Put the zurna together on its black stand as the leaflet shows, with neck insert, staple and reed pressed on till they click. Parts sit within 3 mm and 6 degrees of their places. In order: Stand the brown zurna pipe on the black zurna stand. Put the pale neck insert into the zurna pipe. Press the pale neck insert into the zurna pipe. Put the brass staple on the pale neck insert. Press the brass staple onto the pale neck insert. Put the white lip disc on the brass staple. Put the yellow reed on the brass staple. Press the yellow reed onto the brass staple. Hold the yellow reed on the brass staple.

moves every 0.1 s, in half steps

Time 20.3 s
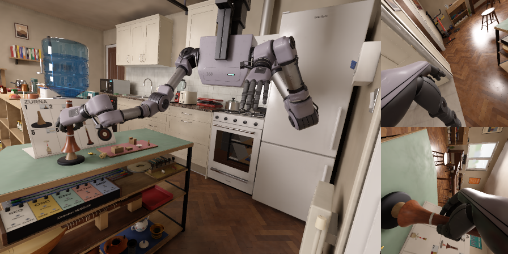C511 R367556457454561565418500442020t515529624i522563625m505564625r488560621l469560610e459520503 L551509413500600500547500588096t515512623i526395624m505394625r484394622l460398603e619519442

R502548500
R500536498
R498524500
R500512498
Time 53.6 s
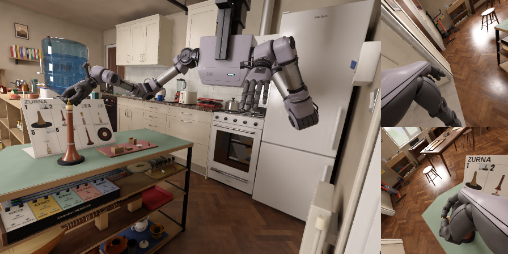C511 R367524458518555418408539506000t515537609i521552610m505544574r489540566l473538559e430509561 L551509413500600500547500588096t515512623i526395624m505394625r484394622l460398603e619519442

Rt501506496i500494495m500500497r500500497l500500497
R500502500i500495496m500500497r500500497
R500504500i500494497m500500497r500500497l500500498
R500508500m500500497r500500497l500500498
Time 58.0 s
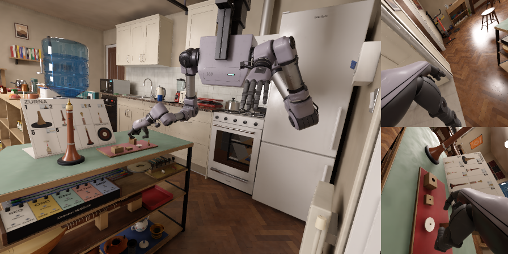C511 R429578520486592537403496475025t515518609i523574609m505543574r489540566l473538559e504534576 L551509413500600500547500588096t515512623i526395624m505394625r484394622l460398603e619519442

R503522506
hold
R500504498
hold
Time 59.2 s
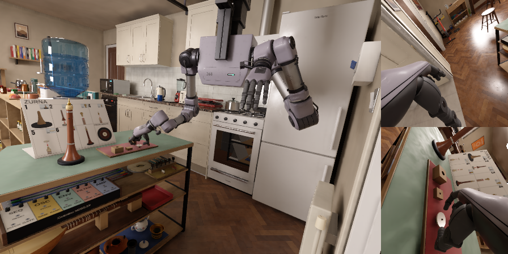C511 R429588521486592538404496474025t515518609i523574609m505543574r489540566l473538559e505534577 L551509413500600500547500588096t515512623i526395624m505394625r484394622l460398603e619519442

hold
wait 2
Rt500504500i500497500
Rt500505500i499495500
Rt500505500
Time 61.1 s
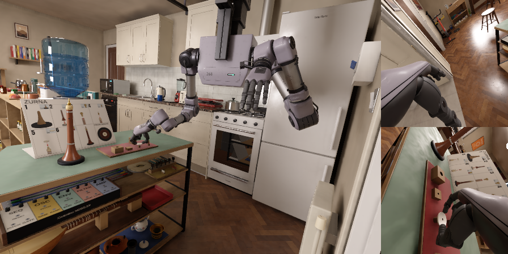C511 R429586521486592537404496474015t516524609i523565610m505543568r489540560l473538555e505534577 L551509413500600500547500588096t515512623i526395624m505394625r484394622l460398603e619519442

R500488500m500500497r500501498l500501498
R500494500
hold
Rm500501499r500501499l500501499
hold
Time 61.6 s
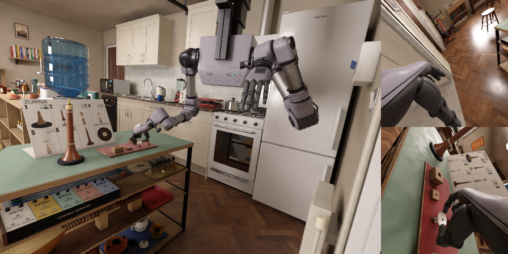C511 R429584521486592537404496474015t515524609i523565610m505544565r488542558l473539552e505534577 L551509413500600500547500588096t515512623i526395624m505394625r484394622l460398603e619519442

R495494495500500502500
R485484484498498502500
R472464466497494505500
R460442450497492507500
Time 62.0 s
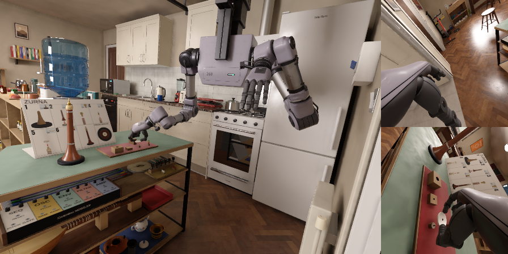C511 R426580518483592536404494472015t515524609i523565610m505544564r488542558l472539552e503535575 L551509413500600500547500588096t515512623i526395624m505394625r484394622l460398603e619519442

R453424434495490509500
R452410425493490509500
R455404422493490507500
R464402423495494507500
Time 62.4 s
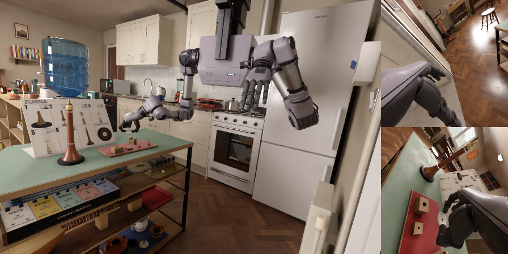C511 R417563503476592531407487466015t515524609i523565610m505544564r488542558l472539552e494539563 L551509413500600500547500588096t515512623i526395624m505394625r484394622l460398603e619519442

R469402422495496507500
R473400417495496505500
R472404415
R470408410500498498500
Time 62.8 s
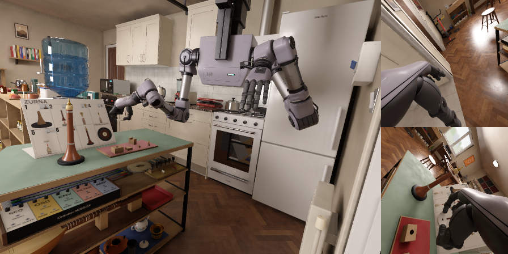C511 R411543487472592528408483464015t515524609i523565610m505544564r488542558l472539552e487540541 L551509414500600500547500588096t515512623i526395624m505394625r484394622l460398603e619519442

R461416405
R451426407504498497500
R436434413505500495500
R420440419505502495500
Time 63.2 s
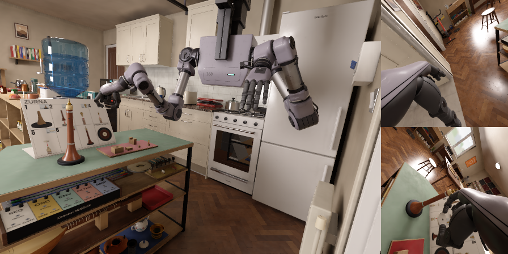C511 R401528468475592529408487463015t515524609i523565610m505544564r488542558l472539552e474533516 L551509413500600500547500589096t515512623i526395624m505394625r484394622l460398603e619519443

R403446436505506495500
R392454456505508495500
R387462477505510495500
R390472497503512495500
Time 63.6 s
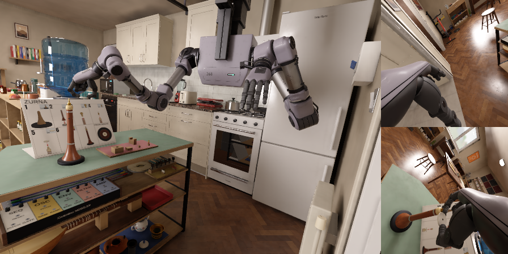C511 R380517458480592535406492468015t515524609i523565610m505544564r488542558l472539552e455517502 L551509413500600500547500589096t515512623i526395624m505394625r484394622l460398603e619519442

R410488508501512496500
R437504510500510498500
R469516507
R488518504
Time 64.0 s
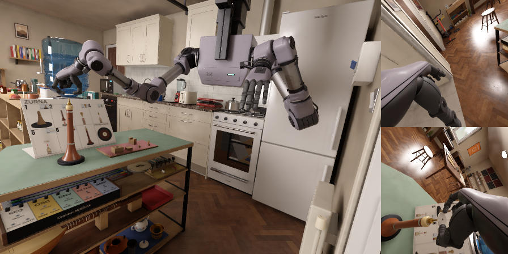C511 R366517459485592537403495474015t515524609i523565610m505544564r488542558l472539552e445509501 L551509413500600500547500588096t515512623i526395624m505394625r484394622l460398603e619519442

R498514502
R500506500
hold
hold
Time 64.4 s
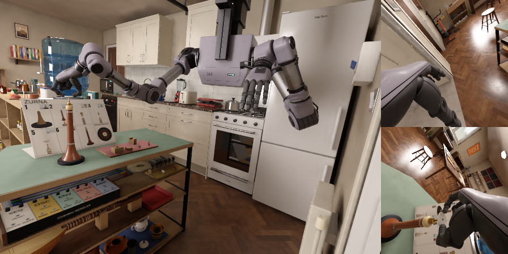C511 R366518460485592537404494474015t515524609i523565610m505544564r488542558l472539552e446510502 L551509413500600500547500588096t515512623i526395624m505394625r484394622l460398603e619519442

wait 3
R500502500
R500504498
R502508498
R502508498
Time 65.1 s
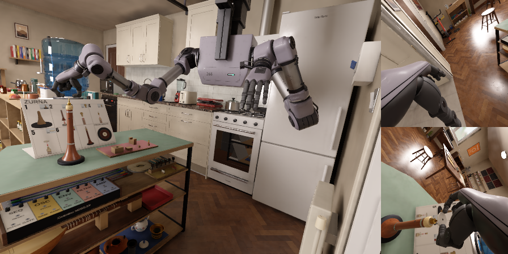C511 R366519459485592537404494474015t515524609i523565610m505544564r488542558l472539552e446511502 L551509413500600500547500588096t515512623i526395624m505394625r484394622l460398603e619519442

R500510500
R500512500
R500514502
R500516500
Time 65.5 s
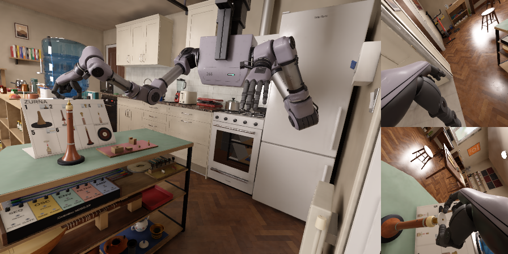C511 R366522459485592537404494474015t515524609i523565610m505544564r488542558l472539552e446511502 L551509413500600500547500588096t515512623i526395624m505394625r484394622l460398603e619519442

R500516500
R500514500
R500510500
hold
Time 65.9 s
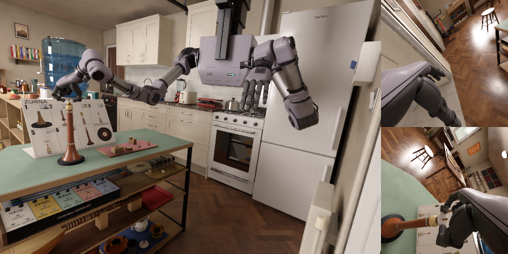C511 R366524459485592537404494474015t515524609i523565610m505544564r488542558l472539552e447512503 L551509413500600500547500588096t515512623i526395624m505394625r484394622l460398603e619519442

R500502500
hold
hold
Rt501503499i500496498
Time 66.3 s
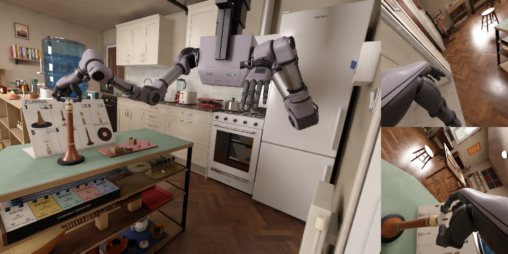C511 R366525459485592537404494474015t515524609i523565610m505544564r488542558l472539552e447513503 L551509413500600500547500588096t515512623i526395624m505394625r484394622l460398603e619519442

Rt500501500i500498500
Rt500499500i500501500
hold
Rt500499500i500502500
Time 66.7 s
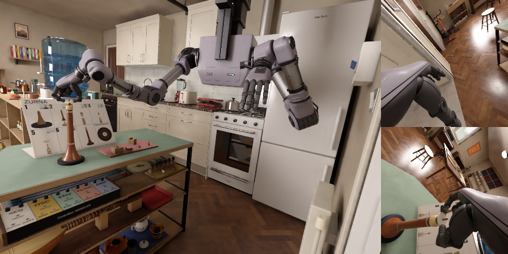C511 R366525459485592537404494474017t515524609i523566610m505544564r488542558l472539552e447512503 L551509413500600500547500588096t515512623i526395624m505394625r484394622l460398603e619519442

Rt500497500i500505500m500499504r500499503l500499503
Rt500494500i501508500m500500506r500499505l500499505
Rt500494500i501508500m500499507r500499506l500499505
Rm500500505r500499505l500499504
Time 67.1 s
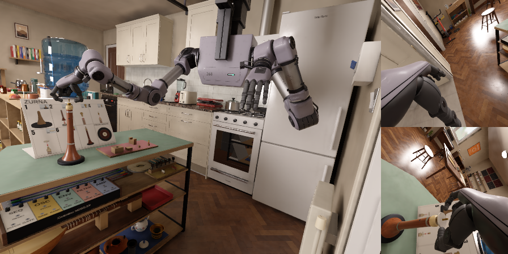C511 R366525459485592537404494474026t515517609i523574610m505543571r489541563l473538557e447512503 L551509413500600500547500588096t515512623i526395624m505394625r484394622l460398603e619519442

Rm500500503
Rt500500499m500500502
Rr500500501l500500501
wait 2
R501492496
R503480491
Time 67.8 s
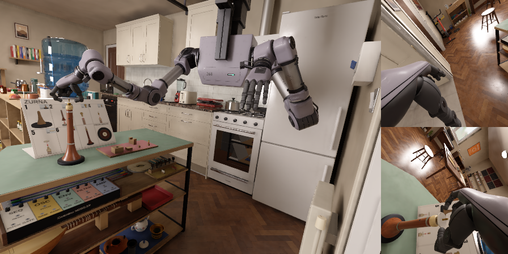C511 R366524459485592537404494474027t515517608i524576610m505543574r489540566l473538559e447512503 L551509414500600500547500588096t515512623i526395624m505394625r484394622l460398603e619519442

R506462485
R507448481
R507432481
R505422483
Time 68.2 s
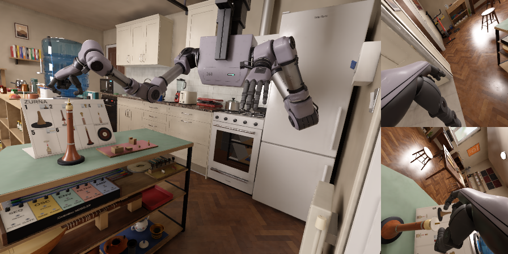C511 R367514456485592537404494474027t515517608i524576610m505543574r489540566l473538559e446508498 L551509413500600500547500588096t515512623i526395624m505394625r484394622l460398603e619519442

R503430491
R502450498
R500476502
R500490500
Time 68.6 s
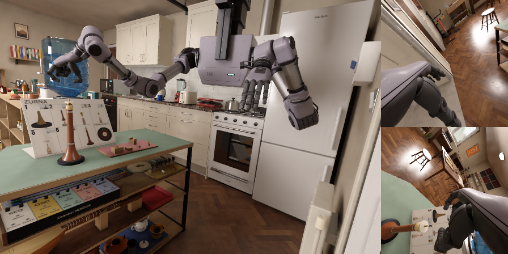C511 R368503455485592537404494474027t515517608i524576610m505543574r489540566l473538559e445502494 L551509413500600500547500588096t515512623i526395624m505394625r484394622l460398603e619519442

hold
hold
B499500501
B493498505
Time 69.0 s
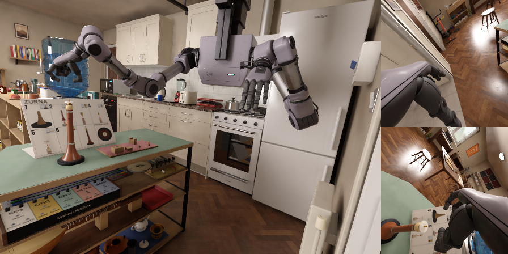C511 R368503454485592537404494474027t515517608i524576610m505543574r489540566l473538559e445502494 L552509414500600500546500589096t515512623i526395624m505394625r484394622l460398603e619519443

B481494514
B466489524
B454485532
B445482538
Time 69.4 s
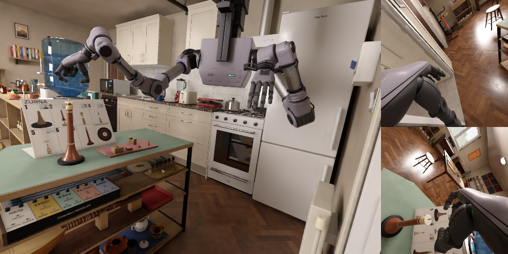C511 R376503457482592536406495467027t515517608i524576610m505543574r489540566l473538559e449502500 L562509429500600500540500592096t515512623i526395624m505394625r484394622l460398603e626519459

B440480542
B441480542
B444481540
R498500500500500500500 B452483535
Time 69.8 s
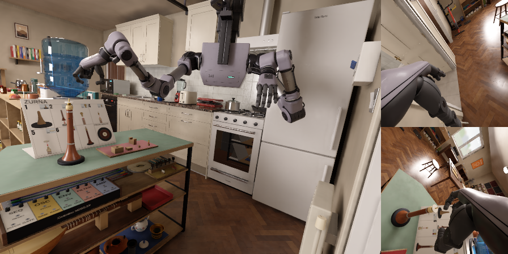C511 R389503462478592534410495456027t515517608i524576610m505543574r489540566l473538559e457502514 L577509457500600500529500596096t515512623i526395624m505394625r484394622l460398603e638519494

B461487528
R500498498 B473491519
B488496509
hold
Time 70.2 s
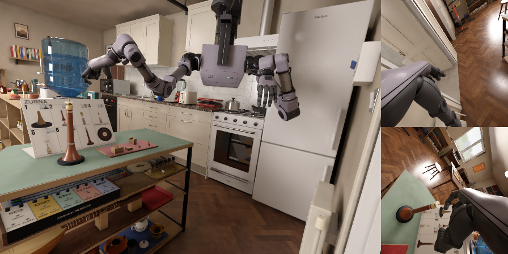C511 R394503465476592533412495452027t515517608i524576610m505543574r489540566l473538559e460502521 L582509468500600500524500597096t515512623i526395624m505394625r484394622l460398603e641519512

hold
hold
hold
hold
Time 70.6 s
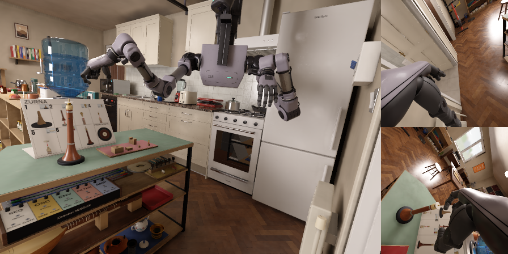C511 R394503464477592532412495452027t515517608i524576610m505543574r489540566l473538559e460502520 L582509467500600500524500597096t515512623i526395624m505394625r484394622l460398603e641519512

R507516505499498508500t500503500i500498499
R516538512499494518500t500506500i499495499
R532574521497490531500t500509501i499492500
R545598531494484541500t500511500i499490500
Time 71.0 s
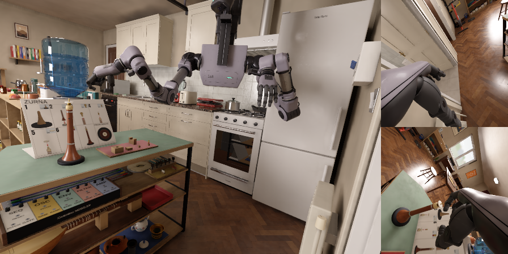C511 R398513467461587529417481448017t515524609i523569610m505543574r489540566l473538559e465512527 L582509467500600500524500597096t515512623i526395624m505394625r484394622l460398603e641519512

R558612548491478548500t500501500i500498500
R566616560488474551500t501506497i499492496m500500498r500500498l500500498
R566608571485468547500t500495500i500498500m500500501r500500501l500500501
R565604577484462541500t500499500i500497501m500500501r500500501l500500501
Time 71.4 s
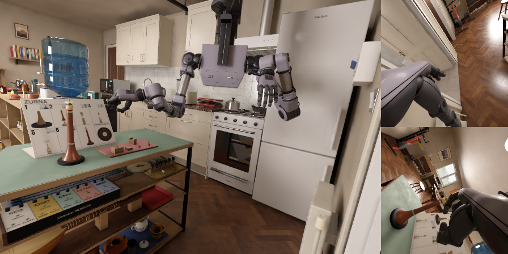C511 R409534479430571511440451437011t516527608i522563608m505543574r489540566l473538559e480535556 L582509467500600500524500597096t515512623i526395624m505394625r484394622l460398603e641519512

R564598585487454534500t500501501r500500501l500500501
R563594591490448528500
R560588598498444523500i500499500
R556584600506442515500t501508497i500491496m500500498r500500498l500500498
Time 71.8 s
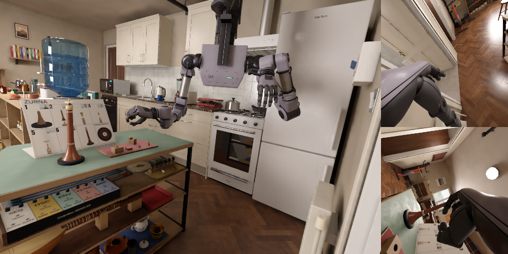C511 R422551496419556482475439425008t516529608i522562609m505543574r489540566l473538560e484539598 L582509468500600500524500597096t515512623i526395624m505394625r484394622l460398603e641519512

R555580603515438508500t500501500i500500501m500501500r500499500l500500499
R551576603521440503500t499500501i500502501m500500501r500500501l500500501
R547568604526442500500m500500501r500500501l500500501
R543562603530444497500i500502500
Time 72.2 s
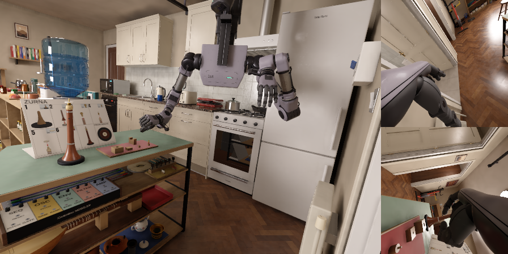C511 R433566516430558459510452413007t515531609i522561610m505544575r489540566l473538560e468522629 L582509468500600500524500597096t515512623i526395624m505394625r484394622l460398603e641519512

R540556599532448497500
R534550590532454497500
R524544563524466496500
R512540539516478498500
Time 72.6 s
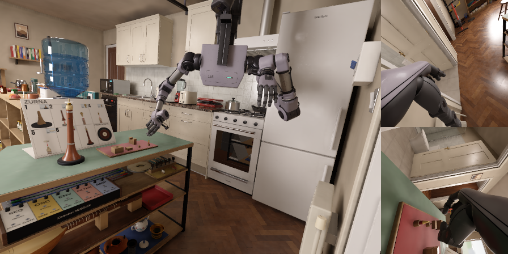C511 R440576532443568453535468412007t515531609i522562609m505544575r489540566l473538560e450502639 L582509468500600500524500597096t515512623i526395624m505394625r484394622l460398603e641519512

R505530517
R503520506
R500510500
hold
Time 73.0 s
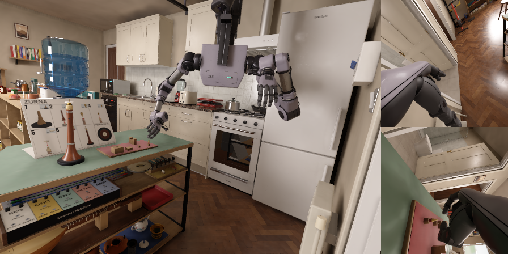C511 R440580533445569453537469412007t515531609i522562609m505544575r489540566l473538560e450502638 L582509468500600500524500597096t515512623i526395624m505394625r484394622l460398603e641519512

hold
R500500500
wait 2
R500508498500500498500
R502516498502500498500
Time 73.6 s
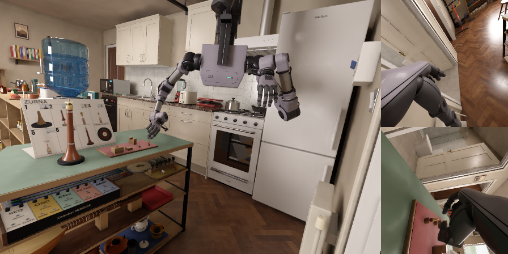C511 R440581533445569453537469412007t515531609i522562609m505544575r489540566l473538560e450502638 L582509468500600500524500597096t515512623i526395624m505394625r484394622l460398603e641519512

R499524496
R499528496
R497524496
R500516498
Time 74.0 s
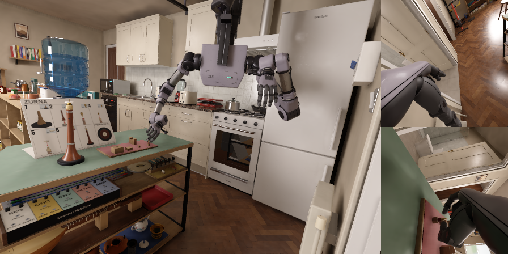C511 R440586532445569453537470412007t515531609i522562609m505544575r489540566l473538560e452506636 L582509468500600500524500597096t515512623i526395624m505394625r484394622l460398603e641519512

hold
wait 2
Rt501504500i500497500
Rt500506500i499495500
Rt500505500
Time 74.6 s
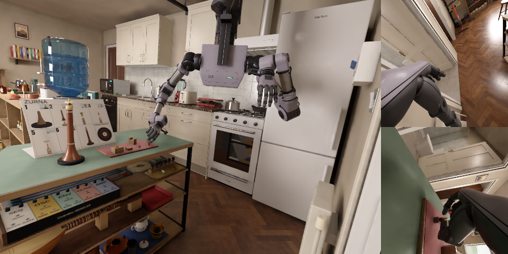C511 R440586532446570453537470412003t516534609i522560610m505544575r489540566l473538560e452507636 L582509468500600500524500597096t515512623i526395624m505394625r484394622l460398603e641519512

Rt500503500i500495500
Rt500502500i499495500
Rt500498500i499495500
Rt500499499i500500499
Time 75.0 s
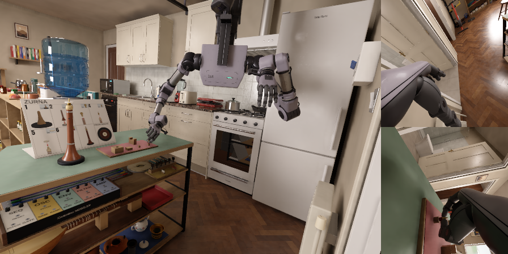C511 R440586532446570453537470412000t515536609i521554610m505544575r489540566l473538560e452506636 L582509468500600500524500597096t515512623i526395624m505394625r484394622l460398603e641519512

Rt501503498i500499498m500500499r500500499l500500499
Rt501506497i500497497m500500497r500500497l500500497
Ri500495498
R500498500m500500497r500500497l500500497
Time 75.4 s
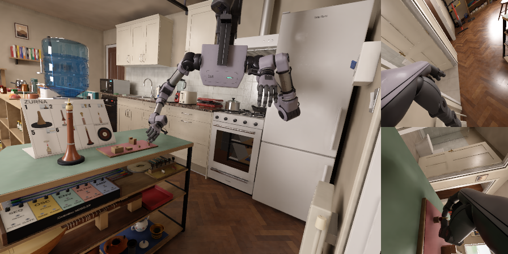C511 R440586532446570453537470412000t515536608i521554609m505544572r489540564l473538557e452506636 L582509468500600500524500597096t515512623i526395624m505394625r484394622l460398603e641519512

R500496500m500500497r500500497l500500498
R500490500m500500497r500500497l500500498
R500486500m500500497r500500497l500500498
R500482500
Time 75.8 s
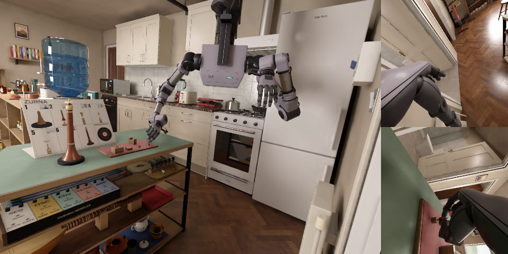C511 R440584532446570453537470412000t515536608i521553609m505544568r489540560l473538554e451505637 L582509468500600500524500597096t515512623i526395624m505394625r484394622l460398603e641519512

R500482500m500500497r500501497l500501498
R500486500
Rm500500497r500501498l500501498
hold
